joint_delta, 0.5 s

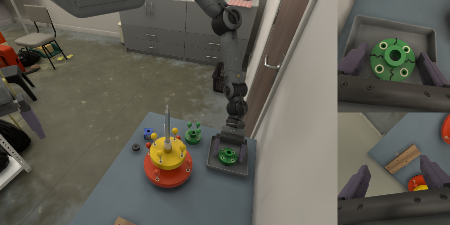R joints -28 129 11 126 -52 15 144, 376 -380 1149, 0 0 -100, 0 100 0, 94. L joints 44 34 -104 53 5 20 -121, 526 202 766, 43 -62 -66, -82 -57 0, 94. Torso joints 574. Base. Camera 744 -276 1429, -59 45 -67, 61 79 -1

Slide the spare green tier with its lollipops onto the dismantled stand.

R501499499501499500499500 L536672496789500374491500 B500500500
